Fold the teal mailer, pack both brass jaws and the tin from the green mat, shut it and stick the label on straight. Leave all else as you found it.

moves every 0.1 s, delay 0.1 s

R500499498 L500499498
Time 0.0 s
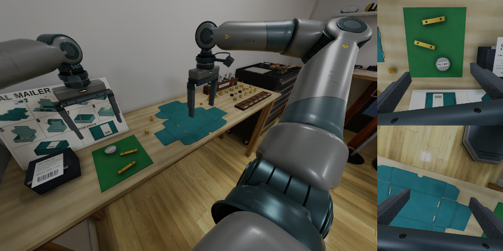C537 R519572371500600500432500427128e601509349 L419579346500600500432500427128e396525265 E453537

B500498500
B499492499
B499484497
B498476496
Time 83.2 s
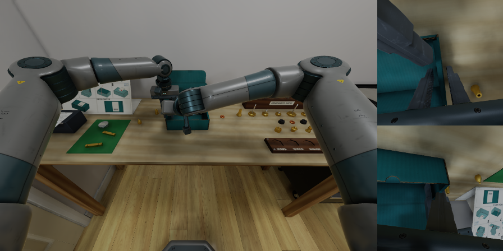C541 R483590377461563567408472473000e594531332 L477601390500600509400500497029e411528329 E500540

R538495501485517509500 L474449484499500500500
R536497503484518509500 L456465483498500500506
R536498504483518509500 L441483485
R535497503483519509500 L432494488498500500508e452502477
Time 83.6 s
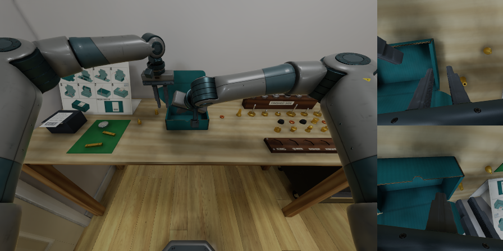C541 R494588377466569564408461492000e600530330 L470586387500600508400500497032e405522325 E500540

R536497503483519509500 L428500490498500500500
R536497503484519509500 L427503492498500500506
R537498503484519509500 L427505493497500500500
R537498504484519509500e522502490 L427506495498501501506e462512477
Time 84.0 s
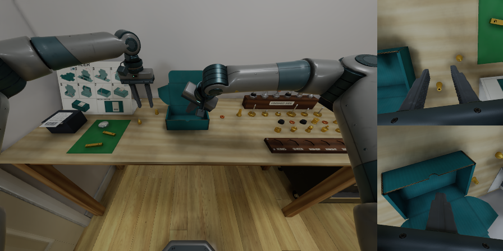C541 R505587379471577557413454519000e608531327 L449585383501600507400501497046e390523317 E500540

R536498504483519509500 L427506495498501501500e465511477
R536497504484518509500 L426505495498500501506e467510476
R536496503484519509500 L426505494498500500500e469511476
R535496504484518509510 L426505494498500500506
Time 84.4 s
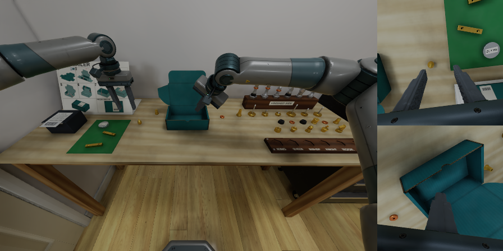C541 R517587380474584548425451545000e616531324 L425587382500600504400501497058e377527308 E500540

R534494507483519510507 L427505494498500501500
R532493510483519510510 L429507495498500501506
R531490513484519509500 L440516496498500501500
R528487516484519509506 L453525496
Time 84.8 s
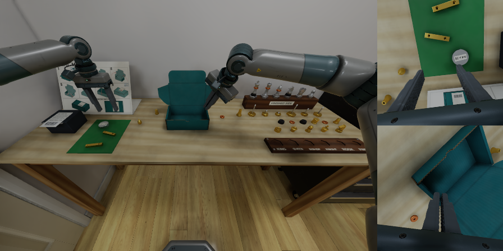C541 R527585383473589537442455567010e622532320 L402589380501600502400501497070e368531301 E500540

R527485518484518509500 L471523497e493511496
R526484520484519509506 L485515498
R526483520484519509500
R526483520484519509506 L500500498500500500500
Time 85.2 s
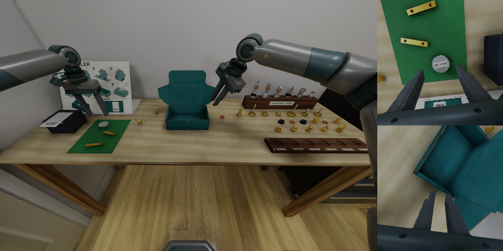C541 R536581388471592526461464585022e623533320 L390596379500600500400500498070e364535298 E500540

R525483520484519509500
R525484520484518510506
R524484520484518510500
R525484520484519509506 L501498499
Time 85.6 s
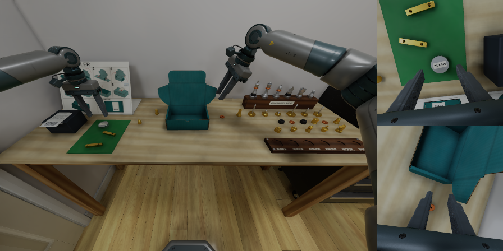C541 R544576395466593516483478596034e620532321 L389597379500600500400500498070e364535297 E500540

R525483520484519509500
R524484519485518508500
R517488513490513506500
R510493507
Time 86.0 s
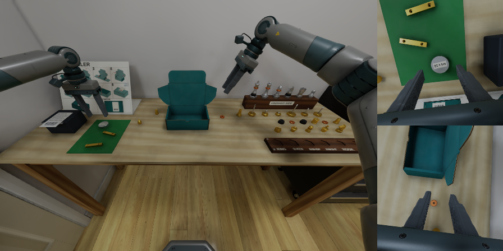C541 R552570403458591506507497600040e615532324 L389596379500600500400500498070e364535297 E500540

L501499499
hold
R501499499500500500500
hold
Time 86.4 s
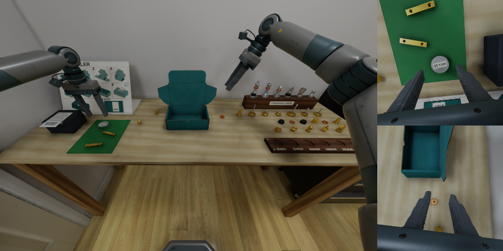C541 R554569404456590505511500599040e614532324 L389596379501600500400501498070e364535297 E500540

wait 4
L501498498
hold
hold
hold
L500511499
